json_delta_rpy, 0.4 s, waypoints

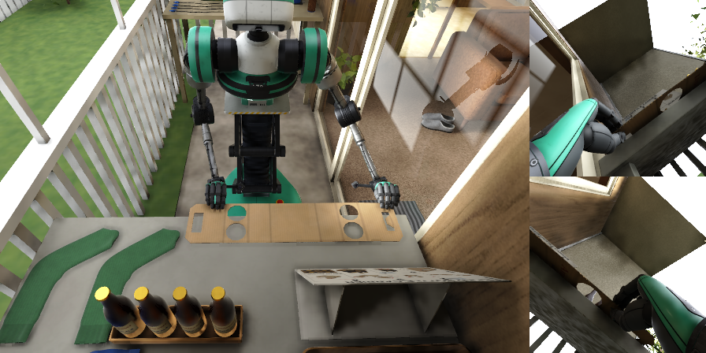R 503 -136 3, 100 4 -1, 1 14 99, 0, tips 16 42 124, 22 54 125, 5 52 125, -13 49 122, -27 50 110. L 507 452 3, 98 -20 -3, 0 14 -99, 0, tips 16 -42 124, 21 -54 125, 5 -52 125, -13 -49 122, -28 -49 109. Base. Camera 1132 -21 865, -67 4 -74, 3 100 3

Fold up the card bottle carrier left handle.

{"right": {"position": {"x": 5.9, "y": -18.1, "z": 23.8}, "rotation": {"roll": -9.1, "pitch": 0.0, "yaw": 0.4}, "thumb": {"thumb_x": 3.3, "thumb_y": 27.3, "thumb_z": -13.5}, "index": {"index_x": -2.0, "index_y": -14.9, "index_z": -6.6}, "middle": {"middle_x": 0.1, "middle_y": -7.6, "middle_z": -3.7}, "ring": {"ring_x": 1.0, "ring_y": -5.0, "ring_z": -3.0}}, "left": {"position": {"x": 4.6, "y": -21.3, "z": 36.7}, "rotation": {"roll": 9.0, "pitch": 0.0, "yaw": -0.4}, "thumb": {"thumb_x": 2.7, "thumb_y": -27.8, "thumb_z": -14.0}, "index": {"index_x": -1.3, "index_y": 16.0, "index_z": -7.0}, "middle": {"middle_x": 0.2, "middle_y": 8.6, "middle_z": -4.0}, "ring": {"ring_x": 1.0, "ring_y": 4.6, "ring_z": -2.9}, "little": {"little_x": 0.0, "little_y": 0.1, "little_z": 0.0}}, "base": {"forward": -0.2, "left": -0.2, "turn_left": 0.0}}
